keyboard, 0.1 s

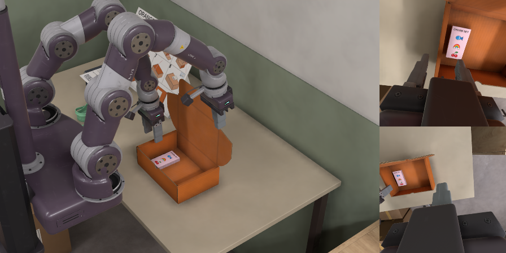R 89 1019 1383, 14 98 11, 58 1 -82, 0. L -123 1238 1618, 6 100 4, 57 0 -82, 55. Base. Camera 1349, 0 60 80, 100 0 0

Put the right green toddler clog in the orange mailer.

L> a21 f1 w13 j1
